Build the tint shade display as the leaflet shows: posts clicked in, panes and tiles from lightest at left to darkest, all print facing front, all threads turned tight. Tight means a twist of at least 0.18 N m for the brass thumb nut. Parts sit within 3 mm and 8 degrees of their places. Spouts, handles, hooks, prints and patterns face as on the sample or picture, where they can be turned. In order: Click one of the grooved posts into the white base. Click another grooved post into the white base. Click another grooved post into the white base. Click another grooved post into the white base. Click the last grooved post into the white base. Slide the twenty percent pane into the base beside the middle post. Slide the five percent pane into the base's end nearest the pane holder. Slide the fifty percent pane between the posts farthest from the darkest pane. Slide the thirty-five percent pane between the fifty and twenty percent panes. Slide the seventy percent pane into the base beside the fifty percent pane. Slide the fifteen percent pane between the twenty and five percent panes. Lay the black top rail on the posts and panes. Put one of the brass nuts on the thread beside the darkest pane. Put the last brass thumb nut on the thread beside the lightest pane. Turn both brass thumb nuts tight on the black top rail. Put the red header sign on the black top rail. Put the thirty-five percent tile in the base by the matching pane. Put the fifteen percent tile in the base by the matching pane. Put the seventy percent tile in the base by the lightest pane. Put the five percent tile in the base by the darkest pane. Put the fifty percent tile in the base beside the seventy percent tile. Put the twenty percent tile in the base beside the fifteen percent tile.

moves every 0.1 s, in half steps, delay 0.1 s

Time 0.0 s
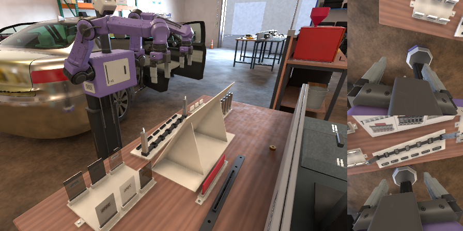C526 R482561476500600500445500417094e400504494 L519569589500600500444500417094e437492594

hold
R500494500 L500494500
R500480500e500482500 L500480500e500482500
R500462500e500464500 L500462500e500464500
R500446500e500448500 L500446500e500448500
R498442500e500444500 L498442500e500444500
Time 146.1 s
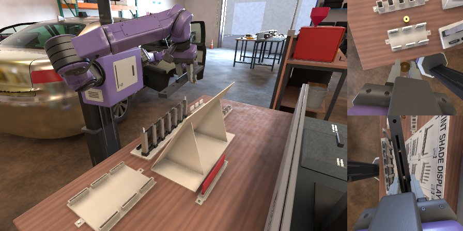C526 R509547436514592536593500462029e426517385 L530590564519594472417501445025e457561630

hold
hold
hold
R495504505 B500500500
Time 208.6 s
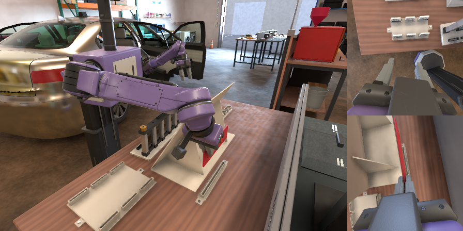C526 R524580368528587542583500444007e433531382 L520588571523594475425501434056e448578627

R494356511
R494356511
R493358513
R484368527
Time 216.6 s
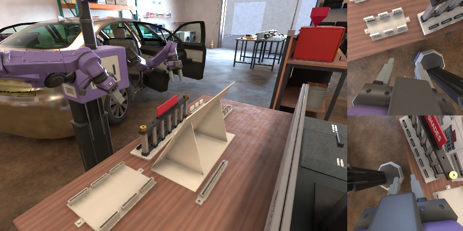C526 R438575445530586541577503436029e342526394 L503588560517594470413500451056e443578629

R467504452490508508500 L536524502498486500500
R452508428487510514500 L557536500498480500500
R437510402482514519500 L578550500498474500500
R427510386479516520500 L592560500498472500500e534502487
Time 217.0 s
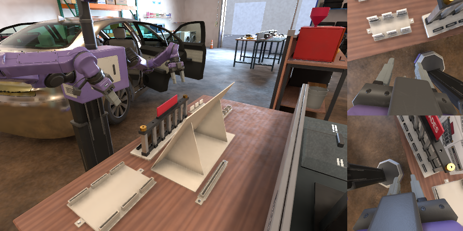C526 R432576437528590535574503433029e335532395 L509592560519594471417500444056e446578629

R420512376477516520500 L602568500498468498500e540498486
R417512372477516520500 L608572501498466498500e544494485
R415514371477516522500 L608572501499468496500e548484486
R415512371478518524500 L606568501499470496500e552466489
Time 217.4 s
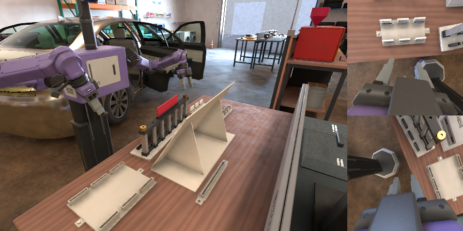C526 R422577419522595523568502427029e328543396 L523601560523594474426499432056e451577627

R415512373480518524500e474554515 L598562501499472496500e550446495
R416510375480518524500 L585554502498472498500e552432495
R421510383480518524500 L565540504498478498500e542434497
R428508396482516525500 L544528503500484498500e531446497
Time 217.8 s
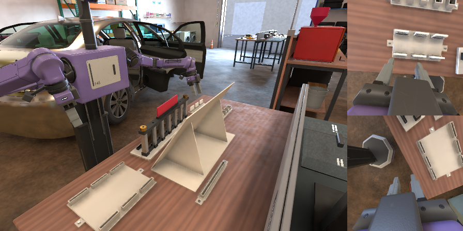C526 R407580396511599509559501420029e322555399 L541613560529593478440500420056e462567626

R446506421486512519500 L524514501e516464499
R463504445489508514500 L512506501500496498500
R480502469
R491500486
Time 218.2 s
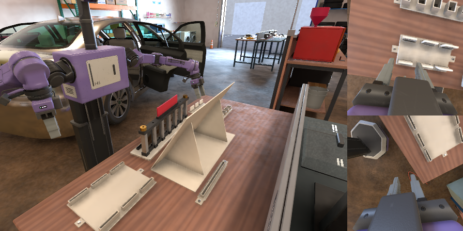C526 R398581383501600501554500416029e321556400 L546616560531593480444500417056e464562625

R497500495498500502500
hold
hold
L500508498
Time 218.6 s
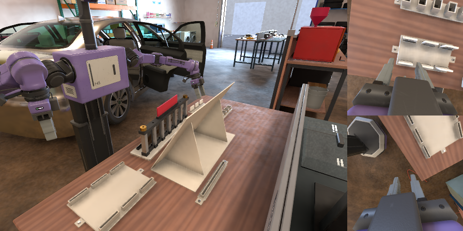C526 R397581382500600500553500415029e321556400 L546616561531593480444500417056e464562625

L501516496
L501532494
L503542495
L503542497
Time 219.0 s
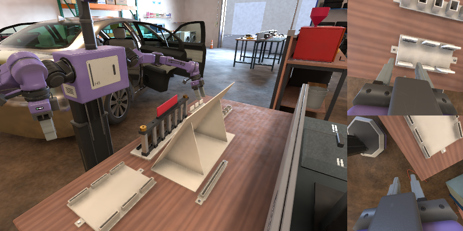C526 R397581382500600500553500416029e321556400 L546620560531593480444500417056e465560625

L500534498
L500520498
hold
hold
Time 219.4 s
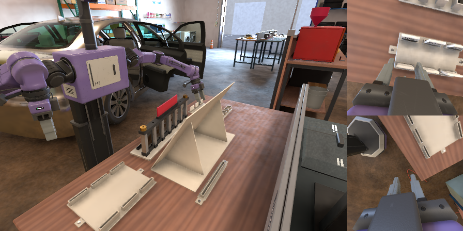C526 R398581382500600500553500416029e321556400 L546624559531593480444500417056e466559625

hold
L500500500500500500460
L500500500500500500460
L500500500500500500460
L500500500500500500490
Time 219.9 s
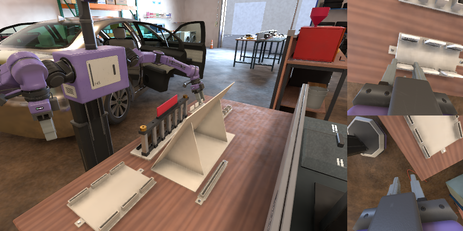C526 R397581382500600500553500416029e321556400 L546625559531593480444500417042e467559624

L500498500500500500490
L500490500500500500490
L500480500
L500464500
L498450500
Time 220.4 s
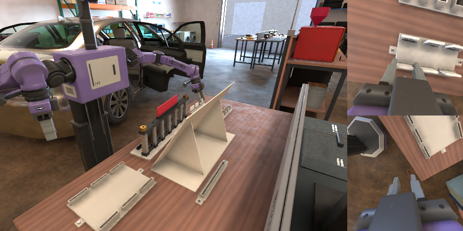C526 R398581382500600500553500416029e321556400 L546623559531593480444500417041e466559625

L497438497
L490436492
L467444481
L442460467500498500500
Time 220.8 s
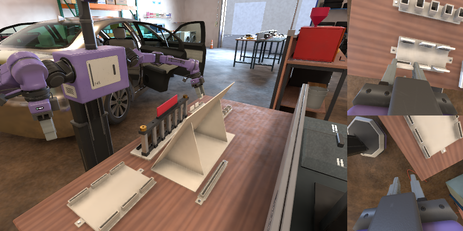C526 R398581382500600500553500416029e321556400 L545612558531593480444500417041e465561625

L416476451500496500500e478530507
L401486440500494500500
L395490426
L397494416500496502500
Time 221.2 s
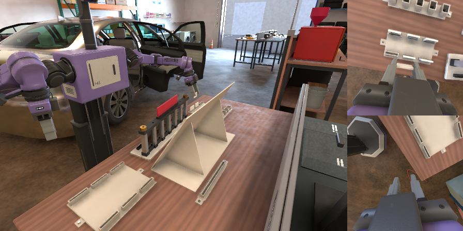C526 R397581382500600500553500416029e321556400 L530608549532593481447501415041e462564626

L406496404
L414500397500496502500
L419500392
L421500391
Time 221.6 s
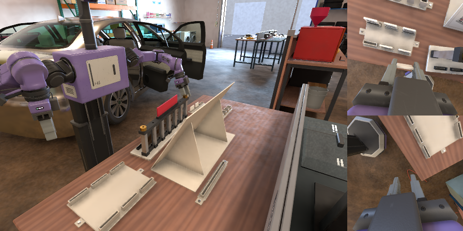C526 R397581382500600500553500415029e321556400 L516608533532593482449501414041e471550622

L422500389498496502500
L424500389498496502500
L425502385498496502500
L427506384e552406344
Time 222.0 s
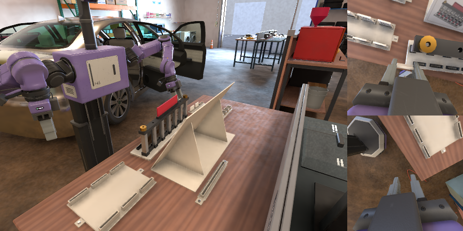C526 R397581382500600500553500415029e321556400 L505608517533593482451501413041e481532609

L427512384500498502500e542430335
L429520384500496500500e532454333
L429530384
L430536387498498502500
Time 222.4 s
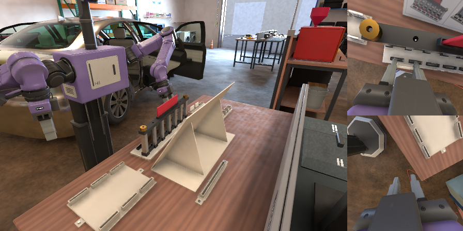C526 R398581382500600500553500416029e321556400 L493610498533593484453502412041e489518582

L439538397496498501500
L448536411e499512383
L463528435
L475520456
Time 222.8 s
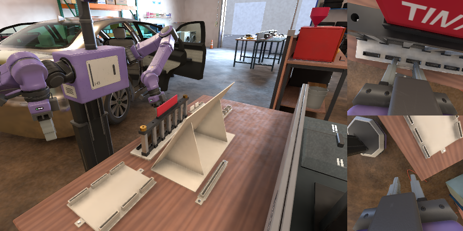C526 R397581382500600500553500415029e321556400 L483617481533593483454501411041e490517554

L487510475500500500500
hold
hold
hold
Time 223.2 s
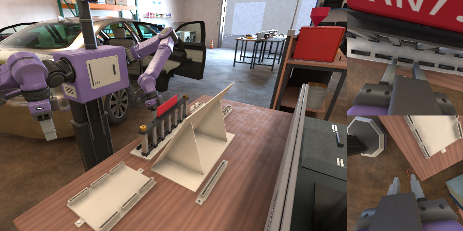C526 R397581382500600500553500415029e321556400 L481618477533593483454501411041e490518549

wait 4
L502500500
hold
hold
hold
L508502493
L515506487
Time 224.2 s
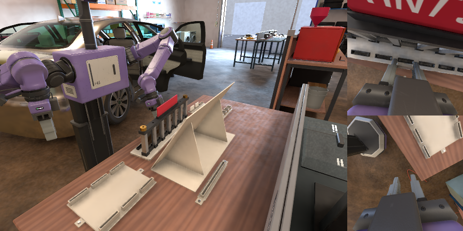C526 R397581382500600500553500415029e321556400 L482618477533593483454501411041e490518549

L515508487
L510510492
L503512497
L500516500500500502500
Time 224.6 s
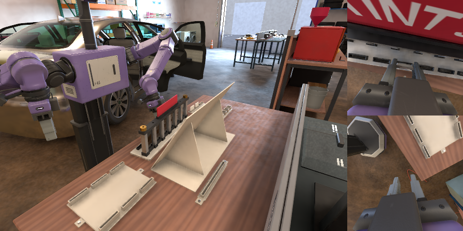C526 R398581382500600500553500416029e321556400 L484620476533593483454501411041e490519548

L500520500
L500524502500500500500
L500518500
hold
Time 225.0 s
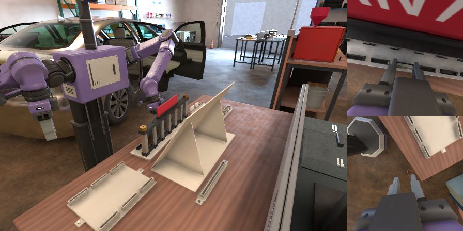C526 R398581382500600500553500416029e321556400 L484623476533593483454500411042e491521547

hold
hold
hold
L500504500500500500515
hold
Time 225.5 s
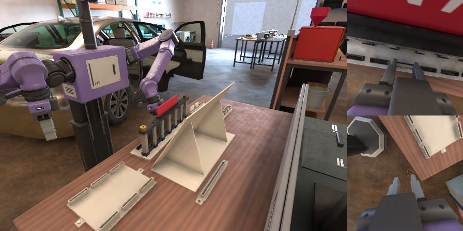C526 R397581382500600500553500416029e321556400 L484623476533593483454500411041e491521547

hold
hold
L500496502
L500488502e500496508
